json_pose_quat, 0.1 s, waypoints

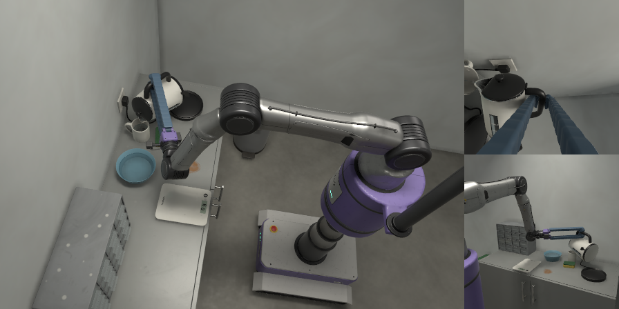R 941 -302 297, 39 -92 5, -17 -2 98, 22. Camera 650 759 1549, -5 -52 -85, -99 -11 13
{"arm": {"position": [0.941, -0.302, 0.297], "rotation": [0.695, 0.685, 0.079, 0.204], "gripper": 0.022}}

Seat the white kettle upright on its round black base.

{"arm": {"position": [0.940, -0.302, 0.299], "rotation": [0.696, 0.683, 0.081, 0.206], "gripper": 0.000}}
